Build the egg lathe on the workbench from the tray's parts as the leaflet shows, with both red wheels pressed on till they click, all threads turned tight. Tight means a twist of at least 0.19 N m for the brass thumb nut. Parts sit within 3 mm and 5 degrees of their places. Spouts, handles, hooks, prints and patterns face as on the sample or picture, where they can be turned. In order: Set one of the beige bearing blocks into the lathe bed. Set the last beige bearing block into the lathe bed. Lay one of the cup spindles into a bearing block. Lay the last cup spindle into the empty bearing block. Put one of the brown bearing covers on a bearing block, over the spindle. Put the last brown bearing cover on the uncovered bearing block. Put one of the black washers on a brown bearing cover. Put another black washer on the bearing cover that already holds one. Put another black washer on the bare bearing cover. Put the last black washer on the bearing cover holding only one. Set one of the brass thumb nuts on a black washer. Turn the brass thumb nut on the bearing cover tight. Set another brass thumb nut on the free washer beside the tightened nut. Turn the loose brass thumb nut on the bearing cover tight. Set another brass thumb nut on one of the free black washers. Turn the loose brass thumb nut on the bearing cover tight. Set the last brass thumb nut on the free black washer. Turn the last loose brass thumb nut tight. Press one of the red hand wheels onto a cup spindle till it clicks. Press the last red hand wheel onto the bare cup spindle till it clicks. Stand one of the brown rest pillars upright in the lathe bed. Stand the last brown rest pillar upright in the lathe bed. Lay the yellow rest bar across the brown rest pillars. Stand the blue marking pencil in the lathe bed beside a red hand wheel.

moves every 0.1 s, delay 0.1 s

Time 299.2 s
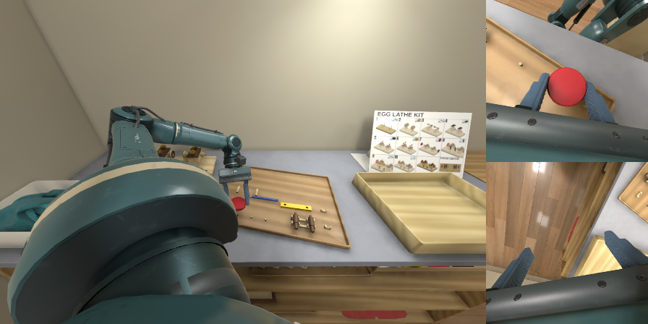C535 R608544268500600500446500584110e598500194 L494610341511570430401499483054e431539343 E557534

hold
L500488500
L501477503500499501500
L502473517502497507500
L502477532504495514500
L502486540508492522500
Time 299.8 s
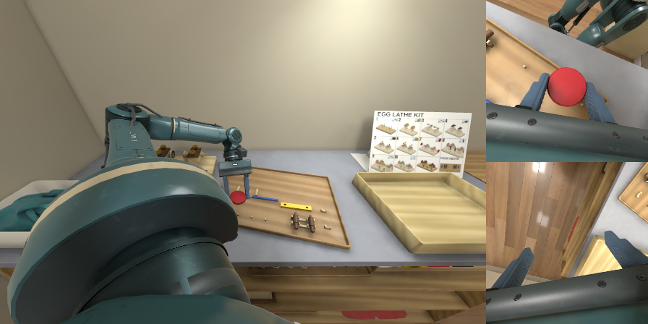C534 R608544268500600500446500584110e598500195 L494602344510572431402496481054e430538343 E557534

L501495541511489527500
L501500539513488528500
L500502537514488527500e530521512
L499503533514488523500e527507511
L498502529513489519500e521493509
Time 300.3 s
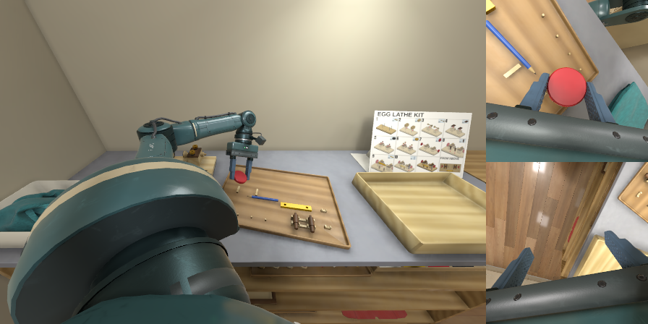C535 R608544268500600500446500584110e598500194 L495599365486583446418460460054e443551349 E557534

L497502527513491517500e519488508
L496501531515490518500e520488507
L493501537519487521500e522490506
L488501540523485521500e519492505
L484501540525485521500
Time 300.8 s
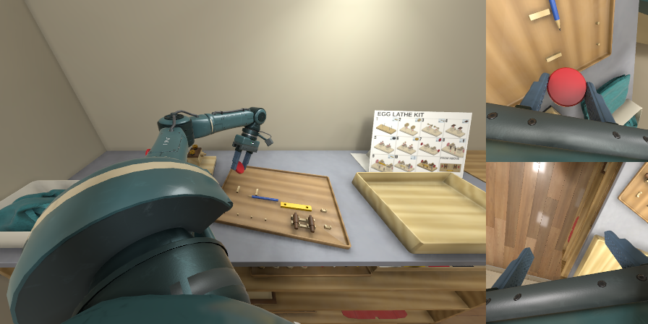C535 R608543268500600500446500584110e598500194 L493599382465586464446450433054e455546354 E557534

L481501539526485519500
L478501538528485518500
L475500536529486516500
L473500534530487514500
L469501533531488512500
